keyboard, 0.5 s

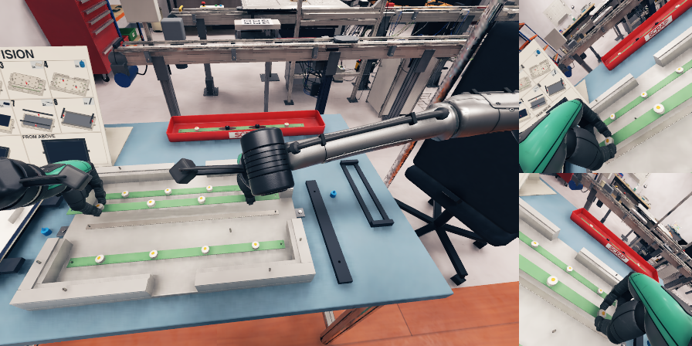R -16 371 299, 0 100 3, -10 -3 99, 3, tips 16 33 124, 16 58 125, 6 44 64, -10 42 57, -22 41 52. L -312 371 269, 0 100 4, 11 4 -99, 3, tips 15 -33 124, 16 -58 126, 7 -45 64, -10 -42 57, -22 -41 52. Base. Head -6 40. Camera 445, 1 72 69, 100 -1 0

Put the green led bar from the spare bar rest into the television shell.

R> d3 f42 w1 x3 L> d4 f42 w1 x3
